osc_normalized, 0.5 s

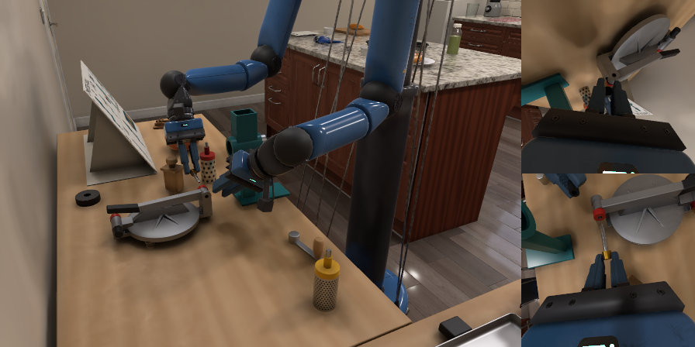R 523 49 82, 2 57 -82, 100 -5 0, 15. L 493 196 92, 45 -65 -62, 81 0 59, 16. Base. Camera 738 968 532, -36 -82 -45, -91 41 -1

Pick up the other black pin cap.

[-0.006, 0.133, -0.056, 0.000, 0.000, 0.000, 1.00, 0.000, 0.000, 0.000, 0.000, 0.000, 0.000, 1.00, 0.000, 0.000, 0.000]
